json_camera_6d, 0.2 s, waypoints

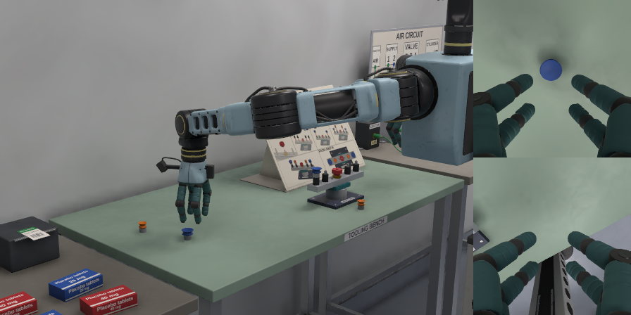R 502 -49 2011, 1 97 25, 97 -7 24, 32, tips 19 -24 131, 19 24 131, -19 23 131, -19 -23 131. L -102 134 1628, -1 97 25, 24 -24 94, 39, tips 18 27 131, 19 -28 131, -19 -27 131, -19 27 131. Base. Camera 602, 0 -97 -25
{"right": {"position": [0.502, -0.049, 2.011], "rotation": [-0.253, -0.237, 0.938, 0.967, -0.068, 0.244], "gripper": 0.032, "thumb": [0.019, -0.024, 0.131], "index": [0.019, 0.024, 0.131], "middle": [-0.019, 0.023, 0.131], "ring": [-0.019, -0.023, 0.131]}, "left": {"position": [-0.102, 0.134, 1.628], "rotation": [-0.970, -0.066, 0.232, 0.241, -0.239, 0.940], "gripper": 0.039, "thumb": [0.018, 0.027, 0.131], "index": [0.019, -0.028, 0.131], "middle": [-0.019, -0.027, 0.131], "ring": [-0.019, 0.027, 0.131]}, "base": [0.000, 0.000, 0.000]}

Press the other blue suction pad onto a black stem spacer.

{"right": {"position": [0.502, -0.049, 2.011], "rotation": [-0.253, -0.237, 0.938, 0.967, -0.066, 0.244], "gripper": 0.032, "thumb": [0.019, -0.024, 0.131], "index": [0.019, 0.024, 0.131], "middle": [-0.019, 0.023, 0.131], "ring": [-0.019, -0.023, 0.131]}, "left": {"position": [-0.101, 0.146, 1.630], "rotation": [-0.970, -0.066, 0.232, 0.242, -0.243, 0.939], "gripper": 0.039, "thumb": [0.018, 0.028, 0.131], "index": [0.019, -0.028, 0.131], "middle": [-0.019, -0.027, 0.131], "ring": [-0.019, 0.027, 0.131]}, "base": [0.000, 0.000, 0.000]}
